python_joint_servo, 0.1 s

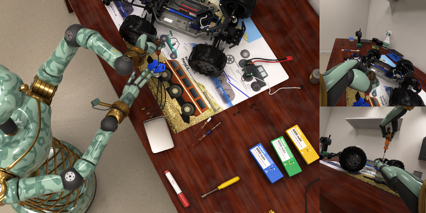R joints 88 -23 89 60 73 14 -131, 334 322 775, -21 70 -69, 58 65 48, 24, tips 46 87 63, 22 120 81, 4 128 86. L joints 156 41 44 84 -104 -108 162, 418 407 960, 68 43 -60, 62 -77 15, 0, tips 13 -35 103, 15 -42 104, 6 -39 51. Torso joints 420. Camera 682 -334 2443, -13 34 -93, 95 31 -2
right.servo_j([1.532, -0.395, 1.549, 1.050, 1.282, 0.242, -2.278])
right.gripper.move(0.024)
right.move_thumb(0.046, 0.087, 0.063)
right.move_index(0.022, 0.120, 0.081)
right.move_middle(0.004, 0.128, 0.086)
left.servo_j([2.717, 0.722, 0.762, 1.463, -1.822, -1.894, 2.836])
left.gripper.move(0.000)
left.move_thumb(0.013, -0.035, 0.103)
left.move_index(0.015, -0.042, 0.104)
left.move_middle(0.006, -0.039, 0.051)
torso.move(0.420)

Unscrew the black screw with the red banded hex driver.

right.servo_j([1.533, -0.394, 1.548, 1.050, 1.294, 0.246, -2.282])
right.gripper.move(0.023)
right.move_middle(0.002, 0.125, 0.089)
left.servo_j([2.799, 0.817, 0.761, 1.579, -1.846, -1.814, 2.734])
left.move_thumb(0.015, -0.058, 0.092)
left.move_index(0.018, -0.026, 0.096)
left.move_middle(0.005, -0.038, 0.053)
